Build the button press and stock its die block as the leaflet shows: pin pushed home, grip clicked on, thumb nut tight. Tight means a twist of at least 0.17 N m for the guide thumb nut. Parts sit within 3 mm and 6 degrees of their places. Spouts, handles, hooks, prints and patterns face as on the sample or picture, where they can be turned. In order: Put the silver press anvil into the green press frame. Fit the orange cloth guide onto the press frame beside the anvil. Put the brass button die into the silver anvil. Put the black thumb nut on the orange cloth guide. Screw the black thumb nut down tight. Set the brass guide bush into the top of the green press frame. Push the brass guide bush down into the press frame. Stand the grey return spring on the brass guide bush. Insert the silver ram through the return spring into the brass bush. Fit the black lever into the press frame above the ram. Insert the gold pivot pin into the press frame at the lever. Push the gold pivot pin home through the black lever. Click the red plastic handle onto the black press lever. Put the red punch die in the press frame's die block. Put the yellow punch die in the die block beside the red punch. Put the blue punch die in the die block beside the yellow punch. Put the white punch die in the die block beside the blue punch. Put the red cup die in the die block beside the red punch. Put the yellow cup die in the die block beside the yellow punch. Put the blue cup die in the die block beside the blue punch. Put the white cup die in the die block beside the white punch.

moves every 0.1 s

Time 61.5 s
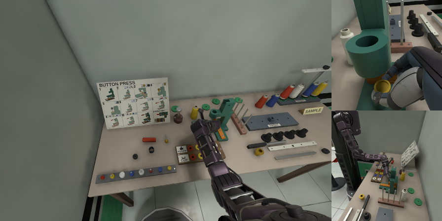C549 R568660366508571570599500488012t513522604i513555605m506538553r491535547l482535543e551625271

hold
R500500503
R500501506
R500501505
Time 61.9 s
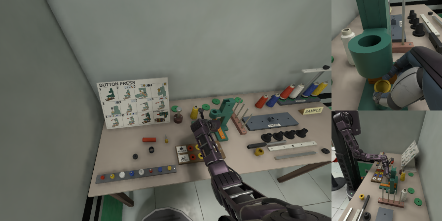C549 R569660368508571570599500488012t513522604i513555605m506538553r491535547l482535543e551625273

hold
hold
hold
Rt502510497r500501500
R500499500499500500500
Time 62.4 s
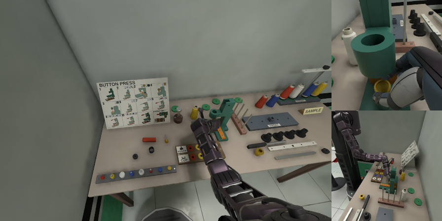C549 R569661368508571570599500488012t513522604i513555605m506538553r491536547l482535543e551624273

R500499500498500501500
R500499500498500501500
R500500500
R500502500
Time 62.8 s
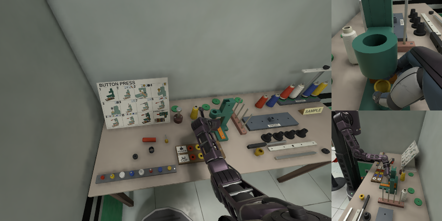C549 R569661368508572569599501488012t514522604i513555605m506538553r491536547l482535543e551624274

R499504499
R499505499
R499506499
R499499500
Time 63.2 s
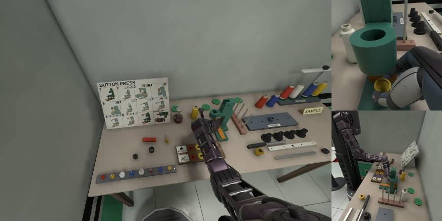C548 R569662369508572569599501488012t515522604i513555605m506538553r491536547l482535543e551624275

Rt498509498
hold
hold
hold
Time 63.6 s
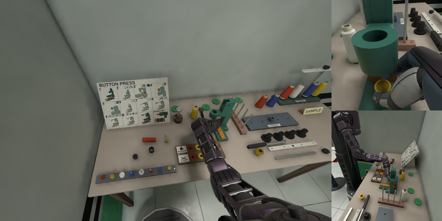C549 R569662368508572569599501488012t512522604i513555605m506538553r491536547l482535543e551624274

Rt502510498
hold
R500499499499500501500
R500499499498500501500
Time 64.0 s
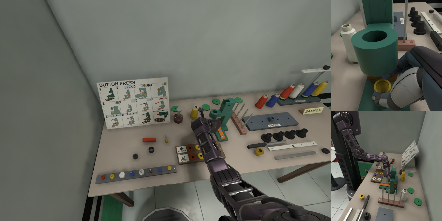C549 R569662368507573568599502488012t513522604i513555605m506538553r491536547l482535543e551624274

R500499500498500501500
R499499500498500502500
R499501499
R499503499
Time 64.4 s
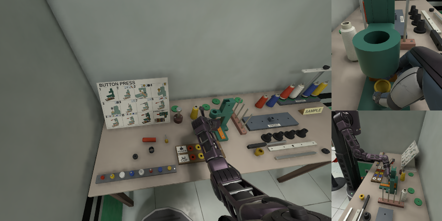C549 R569662368506575566599503488012t513522604i513555605m506538553r491536547l482535543e551623275

R499505499
R499505499
R499504499
R499502499
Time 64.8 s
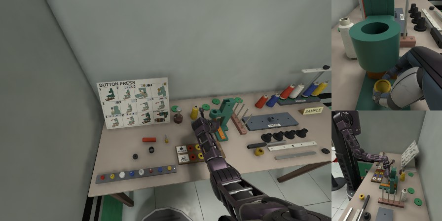C549 R569664368506575566599503488012t513522604i513555605m506538553r491536547l482535543e550623275

hold
hold
Rt500506499i501494499
Rt500501500i500499500
Rt500498500i500502500
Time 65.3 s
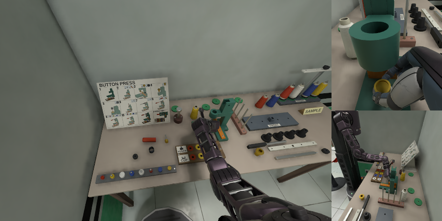C549 R569665368506575566599503488013t513521604i513555606m506538553r491536547l482535543e550623275

Rt500496500i500504500
Rt500491500i500510500m500499502r500500501l500500501
Rt500491500i500510500m500499505
Rt500495500i500507500r500498505l500498504
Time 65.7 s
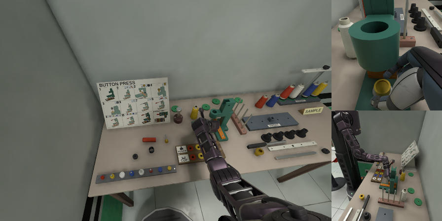C549 R569665368506575566599503488024t513514604i513564606m506537555r491536548l481535544e550623275

Ri500502500m500500505r500499503l500499503
Rm499500505r500498504l501498505
Rr500499503
R499499498
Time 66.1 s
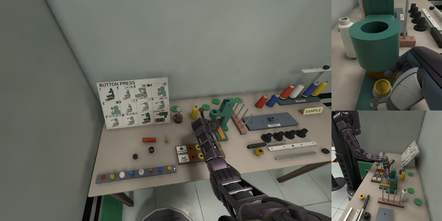C549 R569665368506575566599503488027t513512604i513566606m505537561r492534553l482533549e550623275

R499498495m500500501r500500502
R498496490l500500501
R498493483r500500501
R497489477r500500501
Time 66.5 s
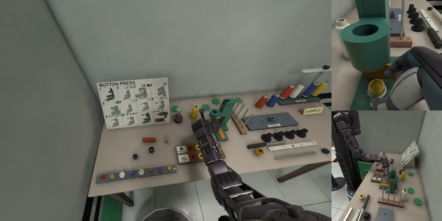C549 R569663364506575566599503488027t513512604i513566606m505537562r492533555l482532550e551625271

R496485472500499500500
R495484471499496500500
R493485474498493499500e504508472
R493488480497490499500e503506477
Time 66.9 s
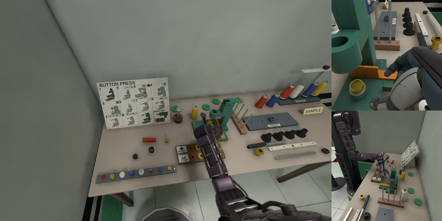C549 R567657354502576565600503493027t513512604i513566606m505537562r492533555l482532550e553629260

R492492488496486499500
R492495494495483499500
R491497498494482499500e508500492
R490498499494482499500e505500493
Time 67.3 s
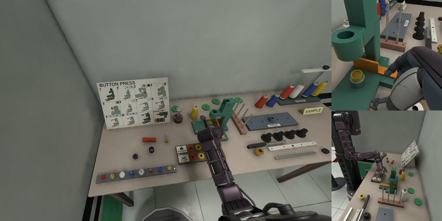C549 R563655350490580559599502515027t513512604i513566606m505537562r492533555l482532550e557630254

R489498499495482499500
R489499499495481498500
R488499498495481497500
R488499498496481496500
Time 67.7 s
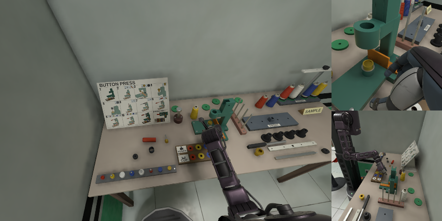C549 R559655349478584549592501539027t513512604i513566606m505537562r492533555l482532550e562629253

R488499498496481496500
R487499498496481496500
R487499499496482496500
R487499499496482496500
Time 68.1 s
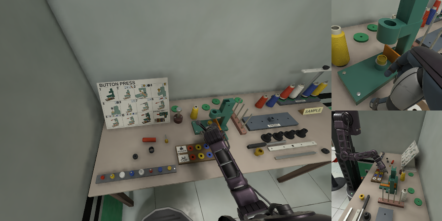C548 R554655348472588537578499562027t513512604i513566606m505537562r492533555l482532550e569627253

R487499499496482496500
R487499499496481496500e520490507
R487499499496481496500
R487499498496481496500
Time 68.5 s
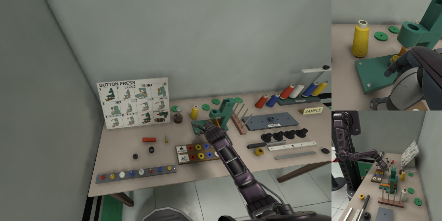C549 R549655348469592525560498580027t513512604i513566606m505537562r492533555l482532550e575623256

R486499498496481496500
R487499499496483496500
R488499499496485496500
R490499499497487497500
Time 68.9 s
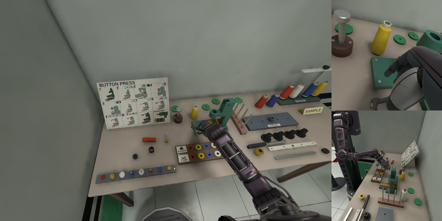C549 R544655347470595512539500592027t513512604i513566606m505537562r492533555l482532550e580620260

R493499499498491498500
R496499500499495499500
hold
R499500499500499500500
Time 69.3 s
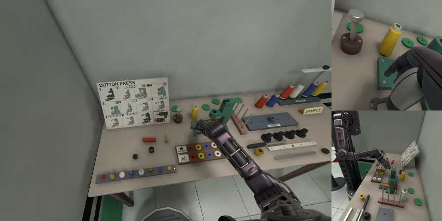C549 R542655346471596508530502595027t513512604i513566606m505537562r492533555l482532550e581618261

R499500499
hold
R499499500
hold
hold
R499500500
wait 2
R499499500 B500500501
B496500509
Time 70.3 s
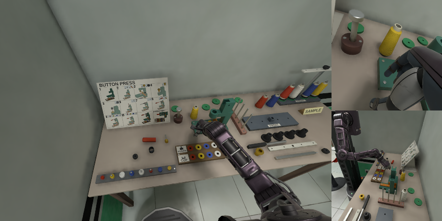C549 R542655346471595507530502595027t513512604i513566606m505537562r492533555l482532550e581618261

B489501525
B482501543
B477501556
B475501561
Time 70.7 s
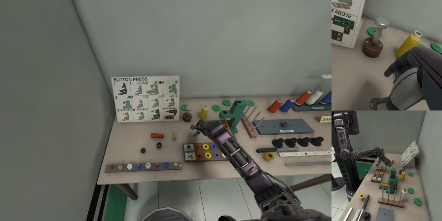C549 R542654346471595507530502595027t513512604i513566606m505537562r492533555l482532550e581618261

B476501557
B480501548
B488501531
B495501514
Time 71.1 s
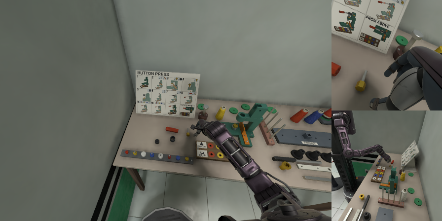C548 R542654347471595508530501595027t513512604i513566606m505537562r492533555l482532550e581618262

hold
hold
hold
hold
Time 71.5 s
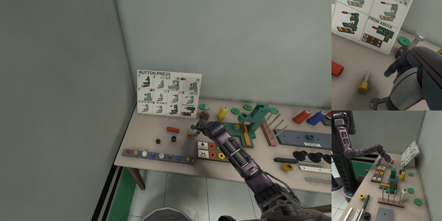C549 R542655346471595507530502595027t513512604i513566606m505537562r492533555l482532550e581618261

hold
R495499499500498499500
R491499499500495498500
R484499499500492498500
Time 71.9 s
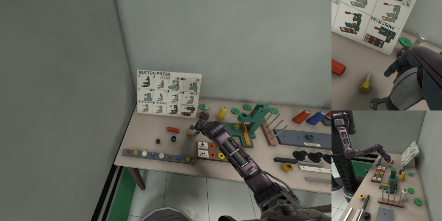C549 R540654346472596507527501596027t513512604i513566606m505537562r492533555l482532550e581618262

R478499499500489497500
R471499498500485495500
R467499498499483494500
R464498498500482494500
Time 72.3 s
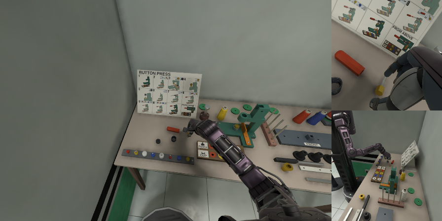C549 R530654346477597501509501600027t513512604i513566606m505537562r492533555l482532550e578618267

R463498497500482495500
R463498497501482495500
R463499497501482495500
R464499497501482495500
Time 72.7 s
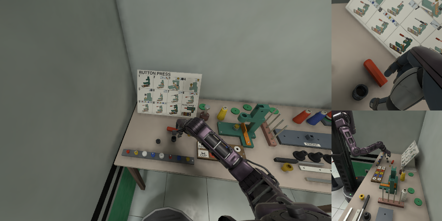C549 R516654344485599498483500599027t513512604i513566606m505537562r492533555l482532550e572618273

R464498497501482495500
R465498497502482495500
R466498497502482495500
R467499496503482495500
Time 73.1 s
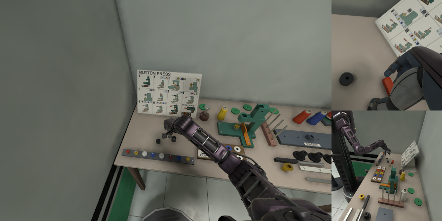C549 R502653343493600497459500591027t513512604i513566606m505537562r492533555l482532550e565617279

R470501496503483495500
R475506497502486496500
R480512498502489497500
R487516498501493499500
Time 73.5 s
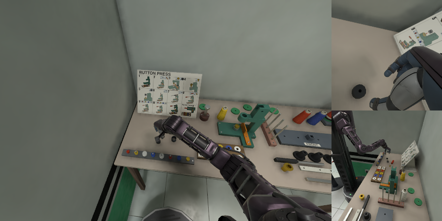C549 R492656342500600500441500581027t513512604i513566606m505537562r492533555l482532550e559617283

R493519498501496499500
R497516498
R498512499500499500500
R499506499
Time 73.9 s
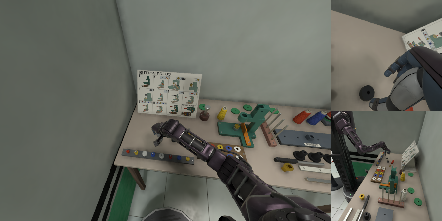C549 R490662342500600500438500578027t513512604i513566606m505537562r492533555l482532550e557618282

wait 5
R499500499
hold
hold
R499504499
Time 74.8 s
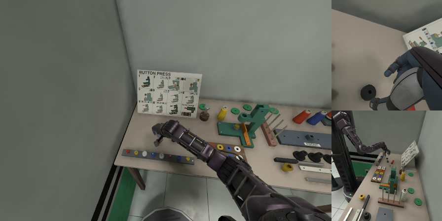C549 R490663342500600500438500578027t513512604i513566606m505537562r492533555l482532550e557618282

R499508499
R499513499
R499517500
R499519500
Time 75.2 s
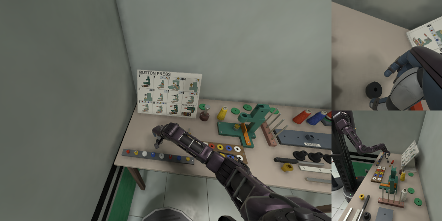C549 R491669342500600500438500578027t513512604i513566606m505537562r492533555l482532550e556619281

R499518500
R499514499
R500509499
R500505499
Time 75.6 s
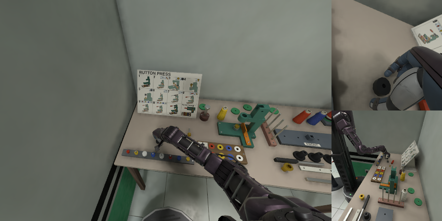C549 R491674342500600500438500578027t513512604i513566606m505537562r492533555l482532550e555620280

hold
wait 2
Rt500505500i500494499
hold
R499499500i500494500
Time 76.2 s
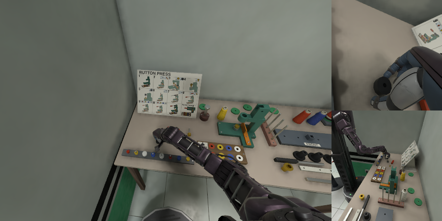C549 R491674342500600500438500578021t513516604i513561605m505537562r492533555l482532550e555620280

Rt500504500i500496500
Rt500504500i500496500
Rt499504500i500495500
Rt499504500i500495500
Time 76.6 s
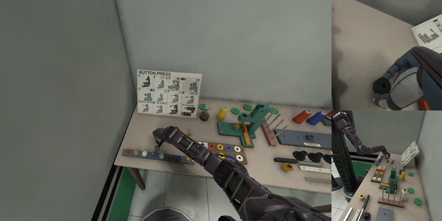C549 R491674342500600500438500578015t513520605i513557605m505536562r492533555l482532550e555620280

Rt500504500i500495500
Rt500502499i500498499
Rt501506498i501494498m500500499r500500499l500501499
R499500499t501509498i501491498m500500497r500500497l501500498
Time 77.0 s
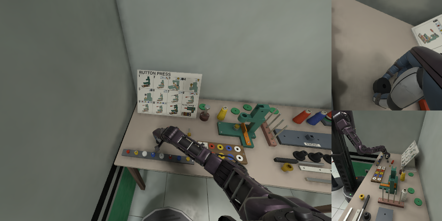C549 R491674342500600500438500578013t513521604i513556605m505537561r492533555l482533550e555620280

hold
R499498499i501492498m500500497l501500498
R499496499m500500497r500500498l501500498
R502490497500498500500r500500498
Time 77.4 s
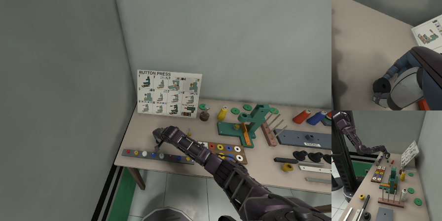C549 R491673342500600500438500578012t513521604i513555605m505537557r492533552l483533547e555620280

R506483495500496500500t501509498m500500497r500500498l500500498
R511477491500493500500e525491503
R516472486500489500500i501492498m500500498r500500498l500500498
R522473481500486500500m500500498r500501498
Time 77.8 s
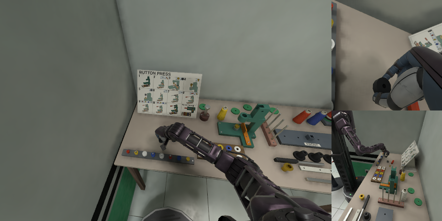C549 R496664338500600500429500570012t513521604i513555605m505537555r492533550l482533545e564617281

R527478478500484500500
R531484475500482500500
R533489474500481500500m500501499r500501499l500501499
R531494475499483500500
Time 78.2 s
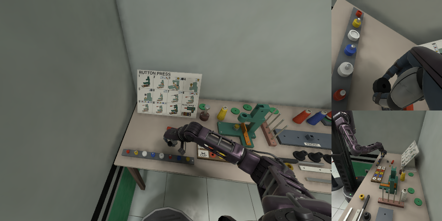C549 R509657328500600501414499551013t513521604i513555605m505537553r492534548l482533544e580609278

R528496477499485500500
R522497482499488500500
R515497487500491500500r499501499l500501499
R508499492
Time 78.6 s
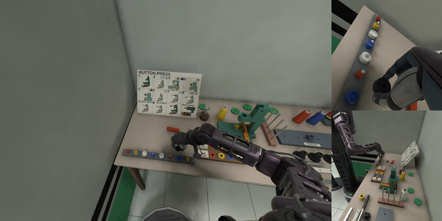C549 R517656322500600501407500537013t513521604i513555605m505538553r492535547l482534543e590603275

R503500496500498500500
R500500499
hold
hold
B502498497
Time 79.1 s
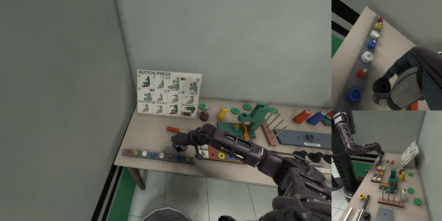C549 R517656321500600501407500537013t513521604i513555605m505538553r491536547l482535543e591602275

B508493487
B515486472
B523479457
B530472445
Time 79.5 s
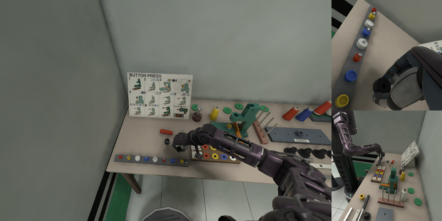C548 R518656322500600501407500537013t513521604i513555605m505538553r491536547l482535543e593602276

B535467436
B537463430
B539461426
B539461426
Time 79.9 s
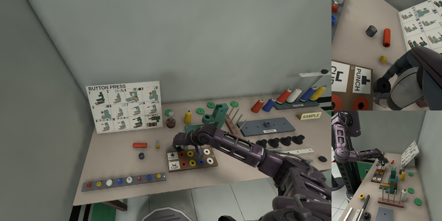C549 R518656321500600501407500537013t513521604i513555605m505538553r491536547l482535543e592602274

B537464430
B533467437
B529472445
B523478457
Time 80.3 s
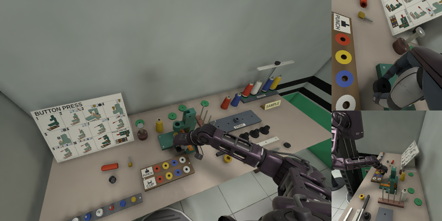C549 R517656321500600501407499537013t513521604i513555605m505538553r491536547l482535543e591602274

B516486471
R498499498500500499500 B508493486
hold
hold
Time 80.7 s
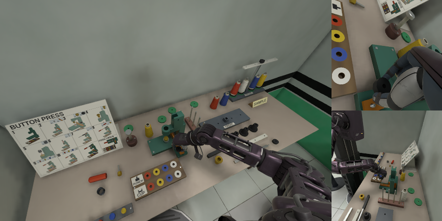C549 R517656321500600500407500537013t513521604i513555605m505538553r491536547l482535543e591602274

hold
hold
hold
hold
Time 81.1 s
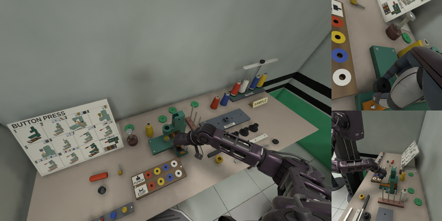C549 R517656322500600500407500537013t513521604i513555605m505538553r491536547l482535543e591602275

hold
R500500500500498500500
R501500501500495500500
R503500503500492500500
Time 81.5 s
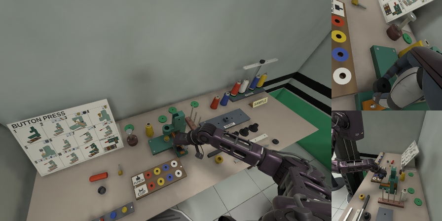C549 R518656322500600500406500534013t513521604i513555605m505538553r491536547l482535543e591602275

R503501504500489500500
R503501503500485500500
R502501502500483500500
R502501502500482500500
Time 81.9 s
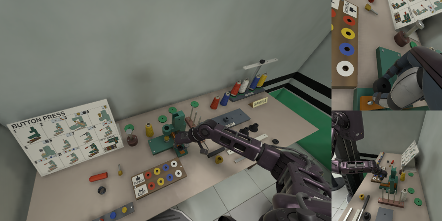C549 R519657323500600500401500515013t513521604i513555605m505538553r491536547l482535543e590600278

R502500503500481500500
R502500502500481500500
R502501502500481500500
R503501502500482500500
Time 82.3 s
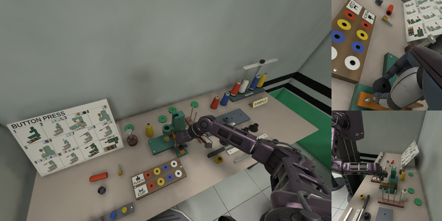C549 R521657324500600500401500489013t513521604i513555605m505538553r491536547l482535543e587600282

R503501502500482500500
R502504503500484499500
R502507503500486499500
R502510502500489500500
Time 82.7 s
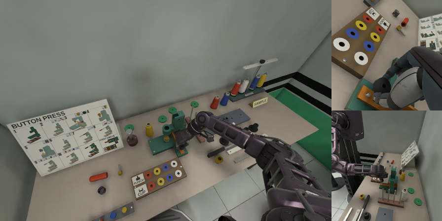C549 R522659325500600500406500467013t513521604i513555605m505538553r491536547l482535543e583600286

R502511501500493500500
R501510500
R500508499500499499500
hold
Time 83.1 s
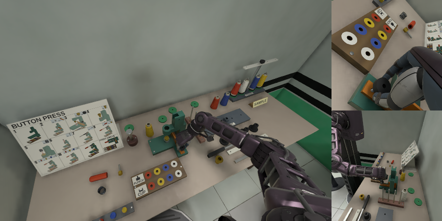C549 R523663326500600500408500461013t513521604i513555605m505538553r491536547l482535543e580601287

hold
hold
hold
R499501499501500500500
hold
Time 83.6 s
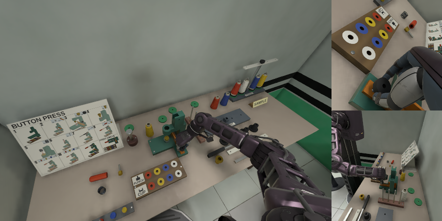C549 R523664326500600500408500460013t513521604i513555605m505538553r491536547l482535543e580602287

R499501499501500500500
R500501500501500501500
R500503499
R499505499
